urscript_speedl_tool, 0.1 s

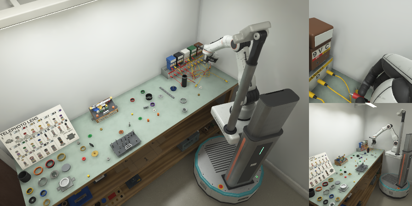R 431 1187 1662, -18 96 22, 76 -1 65, 0, tips 24 54 154, 26 78 156, 9 64 89, -14 61 80, -31 59 72. Base. Camera 2110, -5 72 69, 100 7 0

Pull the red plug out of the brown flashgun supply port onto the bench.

speedl(in_tool([-0.221, -0.131, -0.026, -0.13, 0.12, -0.48]), a=5)
rq_move(255)
set_thumb([0.000, 0.000, 0.000])
set_index([0.000, 0.000, 0.000])
set_middle([0.000, 0.000, 0.000])
set_ring([0.000, 0.000, 0.000])
set_little([0.000, 0.000, 0.000])
set_base([0.000, 0.000, 0.00])
